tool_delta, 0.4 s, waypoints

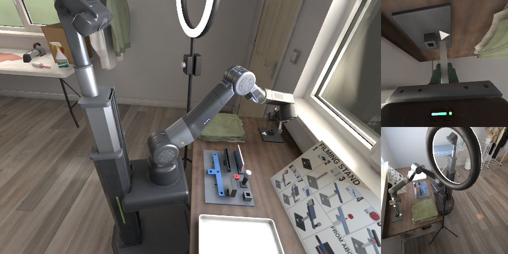R 547 621 965, 7 70 71, -100 0 10, 15. Base. Camera 743, 4 59 81, 100 -6 0

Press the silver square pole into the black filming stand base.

R488493512496499496485 B500500500
